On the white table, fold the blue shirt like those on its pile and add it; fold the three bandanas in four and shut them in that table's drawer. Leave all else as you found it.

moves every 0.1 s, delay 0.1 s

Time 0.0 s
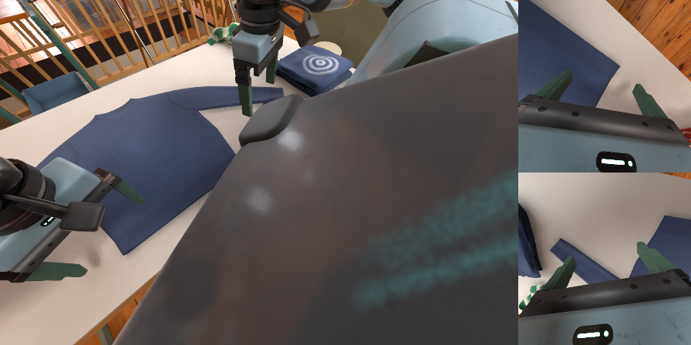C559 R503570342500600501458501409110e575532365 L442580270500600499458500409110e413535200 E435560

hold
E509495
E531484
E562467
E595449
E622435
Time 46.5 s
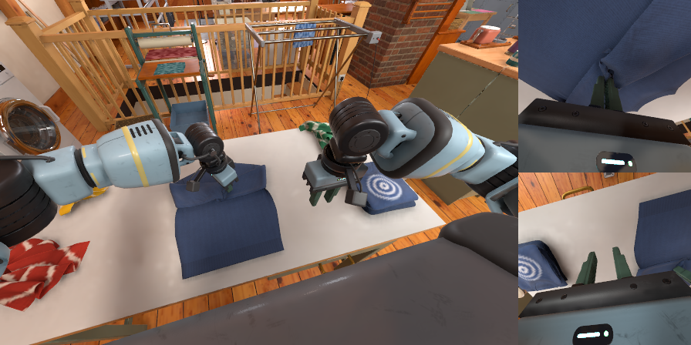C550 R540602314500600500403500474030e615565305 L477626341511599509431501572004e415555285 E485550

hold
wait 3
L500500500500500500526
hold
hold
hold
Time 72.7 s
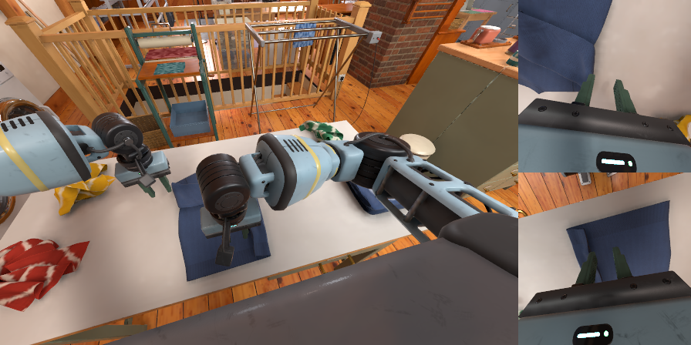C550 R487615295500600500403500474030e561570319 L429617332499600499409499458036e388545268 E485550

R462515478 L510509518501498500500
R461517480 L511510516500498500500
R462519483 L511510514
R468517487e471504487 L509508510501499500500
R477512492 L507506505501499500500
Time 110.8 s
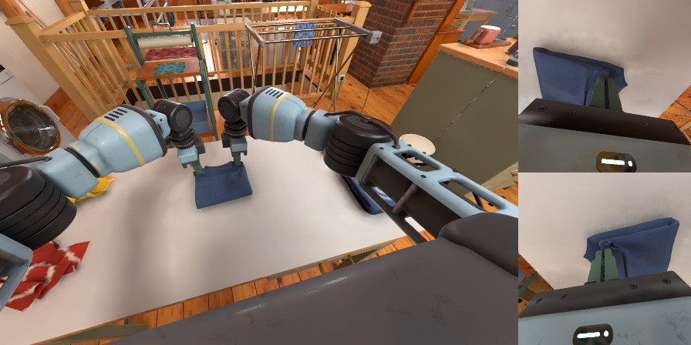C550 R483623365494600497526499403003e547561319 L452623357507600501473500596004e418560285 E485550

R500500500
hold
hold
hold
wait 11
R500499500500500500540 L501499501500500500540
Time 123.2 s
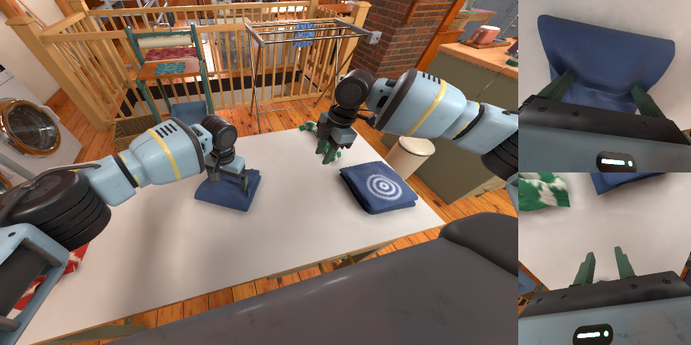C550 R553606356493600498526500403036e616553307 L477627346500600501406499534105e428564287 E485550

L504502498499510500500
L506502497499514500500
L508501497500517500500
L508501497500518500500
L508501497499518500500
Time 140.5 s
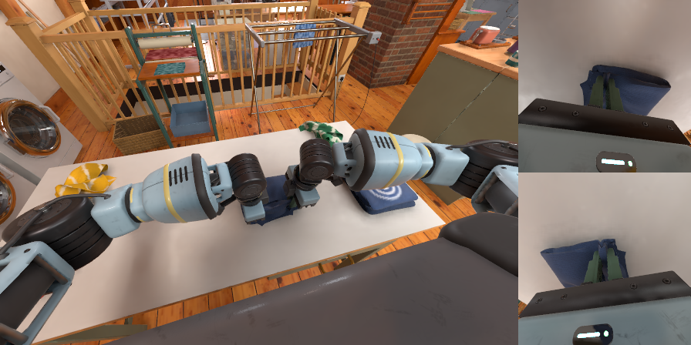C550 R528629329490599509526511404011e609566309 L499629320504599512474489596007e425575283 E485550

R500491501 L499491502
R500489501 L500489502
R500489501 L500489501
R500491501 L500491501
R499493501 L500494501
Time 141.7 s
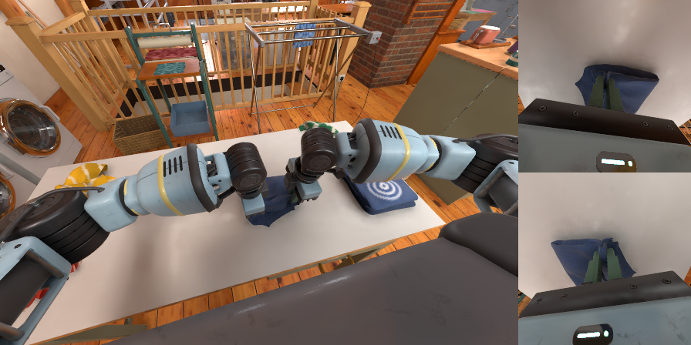C550 R528623329490599509526511404011e609564309 L498623321504599512474489596007e425572284 E485550

R501507499 L499503498498500500500
R501509499 L499504498498500500500
R500509499 L499504498498500499500
R500509498 L500504498498500499500
R500507499 L500503499498500500500
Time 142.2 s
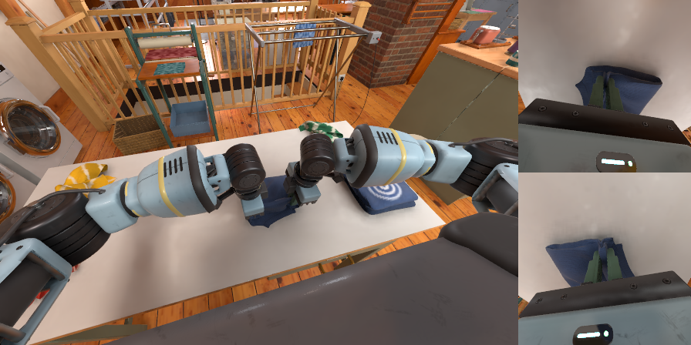C550 R528628329490599509526511404011e609566309 L498625320505599509473493596007e425573284 E485550

R500505499 L500502499498501500500
R500503500
R500502500
hold
hold
L500500500500500500540
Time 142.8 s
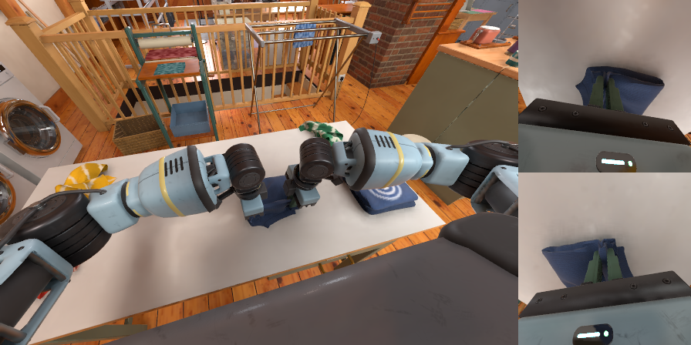C550 R528629329490599509526511404011e609567309 L498625320505600507474495596007e425573284 E485550

L500500500500500500540
L500500500500500500540
L500500500500500500535
hold
hold
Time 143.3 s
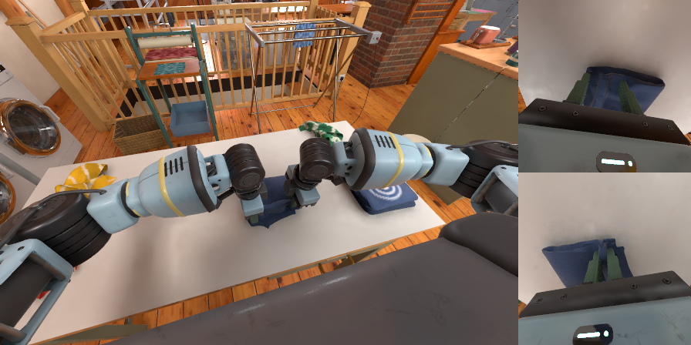C550 R528629329490599509526511404011e609567309 L498625320505600507474495596058e425573284 E485550

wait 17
L500502501
L501507505
L502512507
L502512505
L501510502
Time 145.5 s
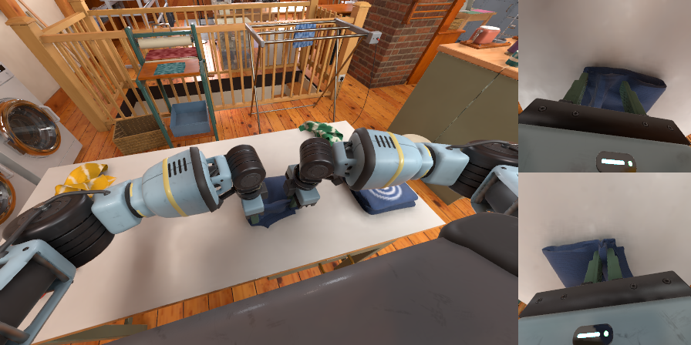C550 R528629329490599509526511404011e609567309 L498628322505600507474495596058e426575284 E485550

L500509501
hold
L500506500
L500505500
L500504500
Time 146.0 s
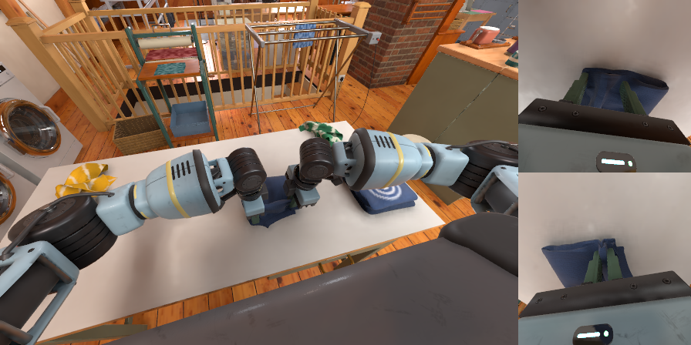C550 R528629329490599509526511404011e609567309 L499629322505600508474494596058e427575284 E485550

hold
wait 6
L500504501499500500490
L500504501499500500490
L500504500499500500490
L500504499499500500490
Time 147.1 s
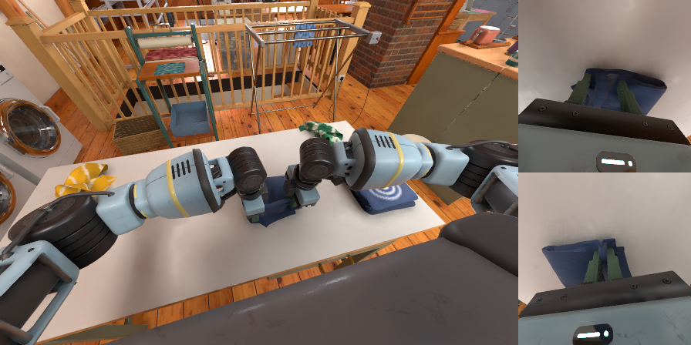C550 R528629329490599509526511404011e609567309 L499629322505600508474494596048e427575284 E485550

L500505499499500499490
L500505498499500499490
L500504498498500500490
L500505498498500500490
L500505499499500500490
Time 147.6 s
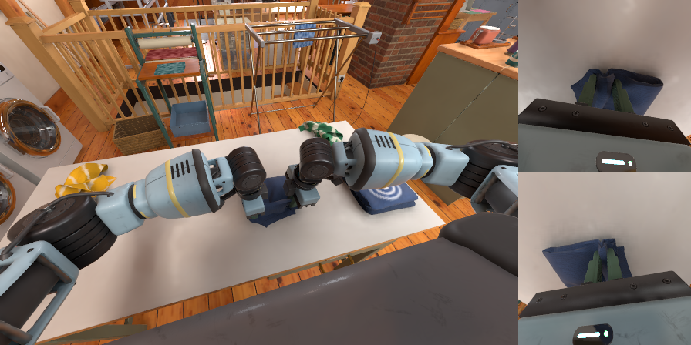C550 R528629329490599509526511404011e609567309 L499629322506600508474494596023e426575284 E485550

L500505498499500500490
L500505498499500500490
L499505499498500500492
L499505499498500500492
L499505498499500500493
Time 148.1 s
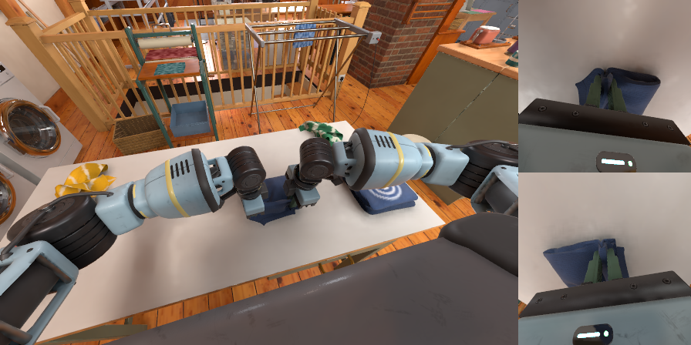C550 R528629329490599509526511404011e609567309 L499629323506600508474494596013e426575284 E485550

L499505498499500501493
L499505499499500501494
L500505499499500500494
L499505499499500500494
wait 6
L499504498
hold
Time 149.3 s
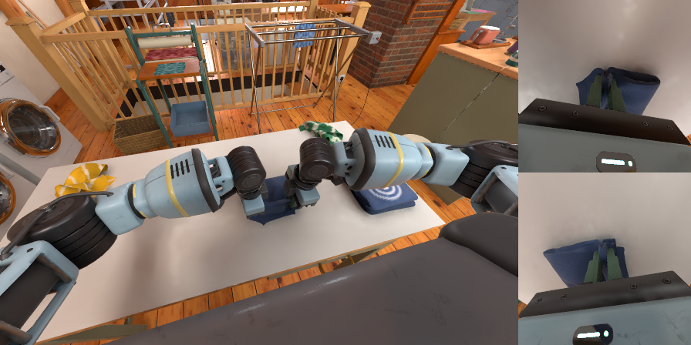C550 R528629329490599509526511404011e609567309 L499629322506600508474494596012e426575284 E485550

hold
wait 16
R500495502499500500500 L499499500
R499489503 L498493502
R498482505498501500500 L498484504499500501500
R497477507 L497477506499500501500
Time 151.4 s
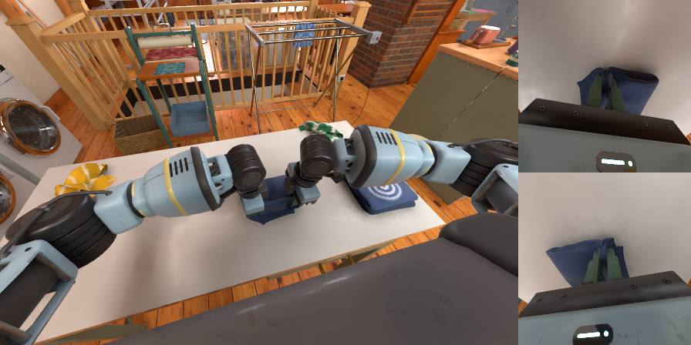C550 R528626329491599508525510404011e609565309 L498626323505600507474495596011e426573284 E485550

R496475510498500499500 L496475508499500500500
R495475511 L495475510
R494475512499500500500e491486508 L493476511499500500500
R493476511499500500500 L493475511
R493477509498500499500 L493476508499500500500
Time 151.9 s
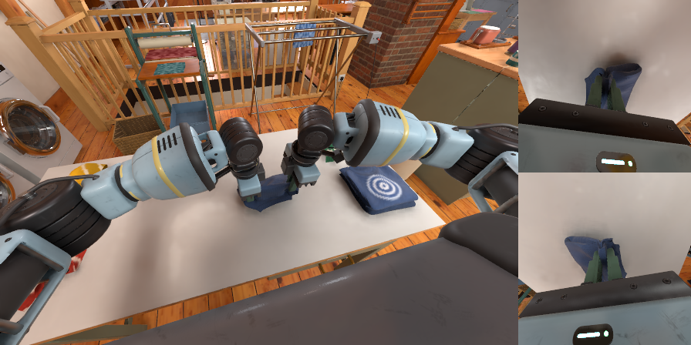C550 R526612335491600505525507403011e605558313 L495612328505600505474496596011e426565286 E485550

R492477505 L493477505
R492477501499500500500 L491477500499500500500
R491476497498500500500 L490476496
R489476493498500499500 L488477493499500500500e488487499
R486477491498499499500 L486478490498500500500e485486498
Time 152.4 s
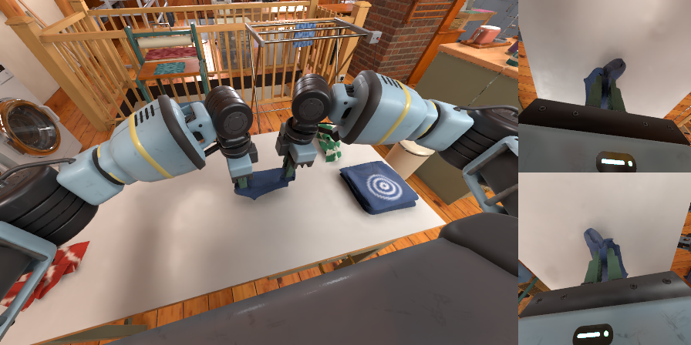C550 R521599336492600501525503403011e599553316 L491599328506600504474498597011e422559287 E485550

R486479489498499499500 L485479488e483484497
R487481487498500499500 L486480487499500500500e482481496
R488483486498500500500 L488483486499500500500e483484495
R490485486 L490486485e485485495
R492488483 L492488482499500500500e484484494
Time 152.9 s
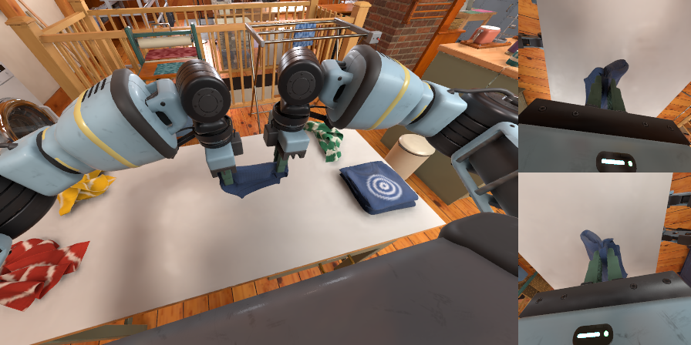C550 R514588329493600498526500403011e592548319 L484589321506600502474500597011e413550285 E485550

R494489479 L493489479e485487494
R495490475499500499500 L494491475
R496492473 L496492473
R498495477 L497494478
R499497483 L499496484e492492496
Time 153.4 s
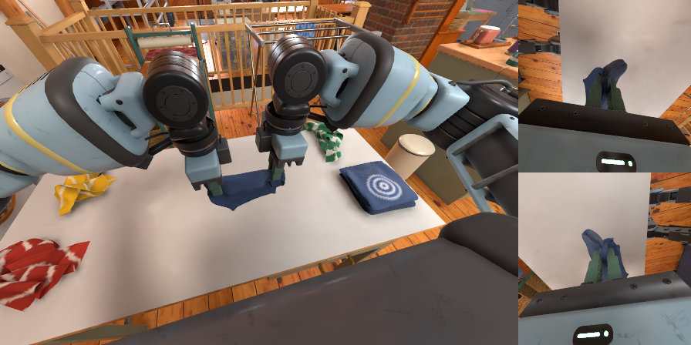C550 R511583317493600498526500403011e589546320 L481583309506600502474500597011e406546282 E485550

R500499491 L500499491e496492498
Le498496499
hold
hold
L500500500
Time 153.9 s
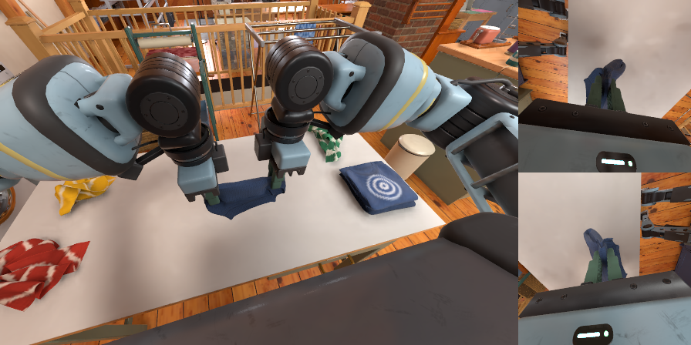C550 R510582314493600498526499403011e589546320 L480583305506600501474501597011e405544281 E485550

hold
hold
hold
hold
hold
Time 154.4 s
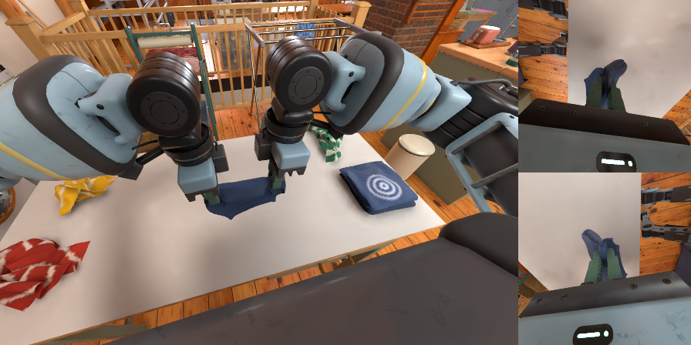C550 R510582314493600497526499403011e589546320 L480583305506600501474501597011e405544281 E485550

hold
hold
hold
hold
hold
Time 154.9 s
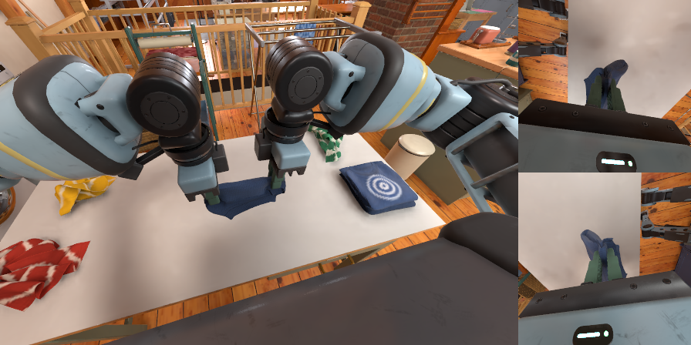C550 R510582314493600497526499403011e589546320 L480583305506600501474501597011e405544281 E485550

hold
hold
hold
hold
hold
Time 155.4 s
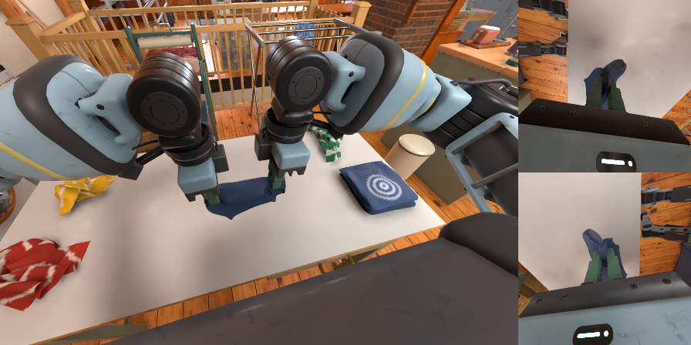C550 R510582314493600497526499403011e589546320 L480583305506600501474501597011e405544281 E485550

hold
hold
B500499500
B500497500
B500494500
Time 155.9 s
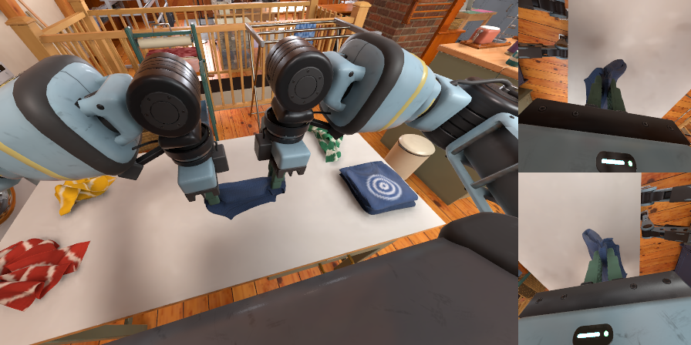C550 R510582314493600498526499403011e589546320 L480583305506600501474501597011e406544281 E485550

B500491500
B500488500
B500485500
B500482500
B500479500
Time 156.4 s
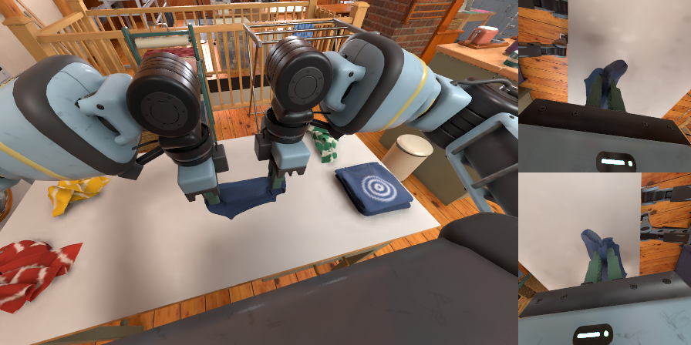C550 R510582314493600498526499403011e590546321 L480583305506600501474501597011e407544281 E485550

B500476500
B500474500
B500472500
B500470500
B500468500
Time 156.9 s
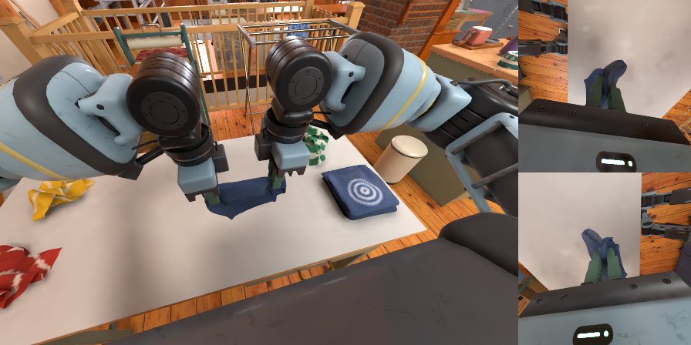C550 R510582314493600498526499403011e591546321 L480583305506600501474501597011e407544282 E485550

B500467500
B500465500
B500464500
B500463500
B500462500
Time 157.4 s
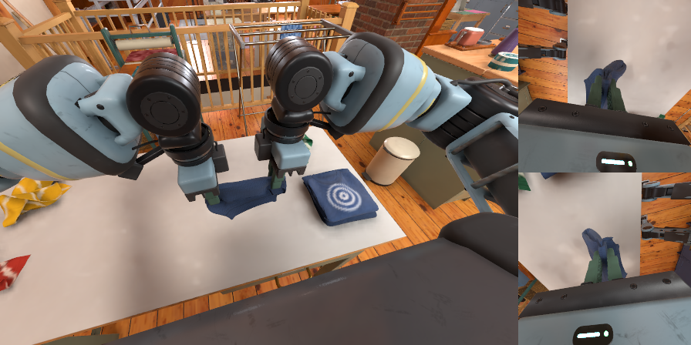C550 R510582314493600498526499403011e591546321 L480583305506600501474501597011e407544282 E485550

B500461500
B500461500
B500461500
B500461500
B500462500
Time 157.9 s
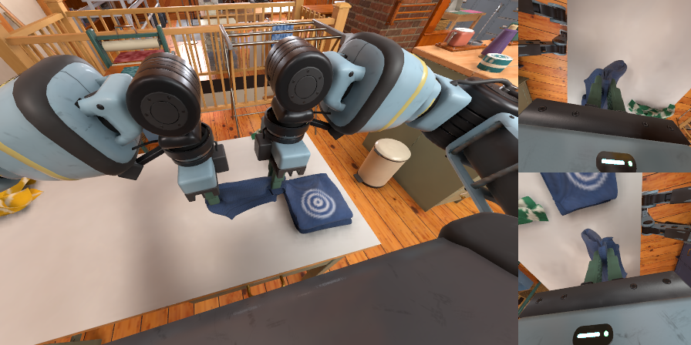C550 R510582314493600497526499403011e591546321 L480583305506600501474501597011e407544282 E485550

B500463500
B500463500
B500464500
B500465500
B500467500
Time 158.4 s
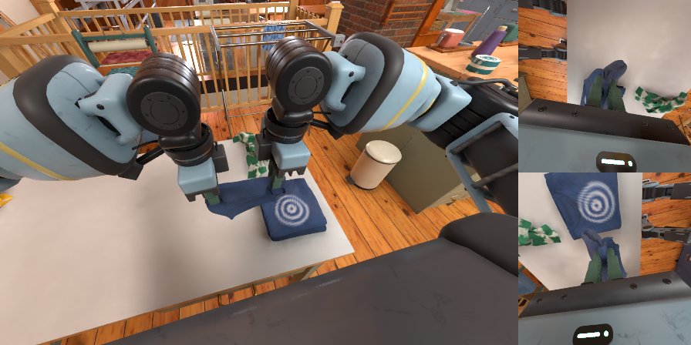C550 R510582314493600497526499403011e591546321 L480583305506600501474501597011e407544281 E485550

B500469500
B500471500
B500473500
B500476500
B500478500
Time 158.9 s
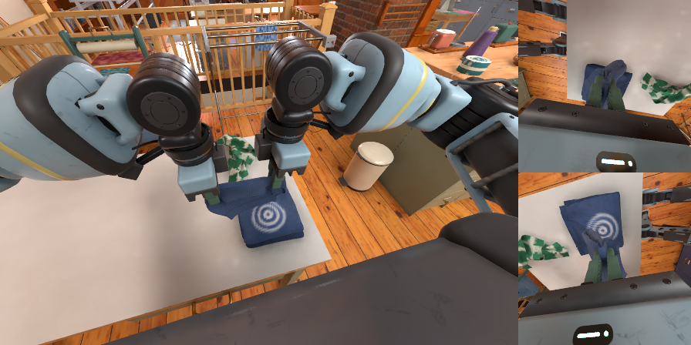C550 R510582314493600497526499403011e590546321 L480583305506600501474501597011e406544281 E485550

B500481500
B500484500
B500486500
B500489500
B500492500
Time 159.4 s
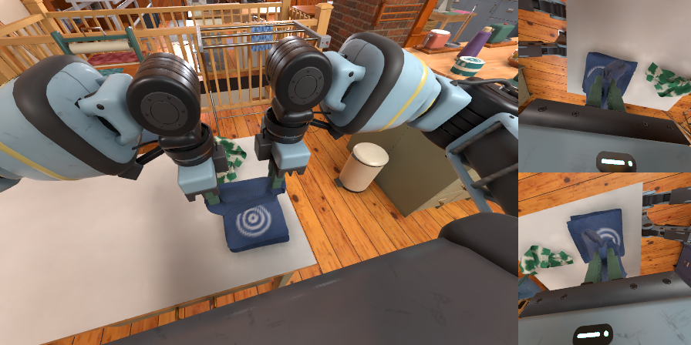C550 R510582314493600497526499403011e589546320 L480583305506600501474501597011e406544281 E485550

B500495500
hold
hold
hold
R499500497497500499500 L499500497497500499500
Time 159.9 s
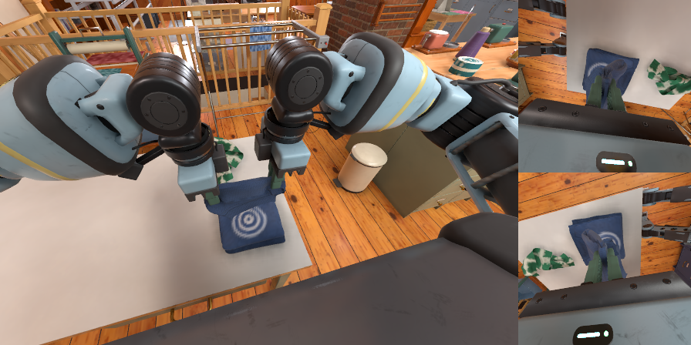C550 R510582314493600497526499403011e589546320 L480583305506600501474501597011e405544281 E485550

R499500493494499498500 L499500493494500498500
R498501490492499498500 L497501490492501498500
R497501487489499497500 L496501487490501497500
R497502486488499497500 L497501487488501497500
R498503487488499497500 L498502488487501497500
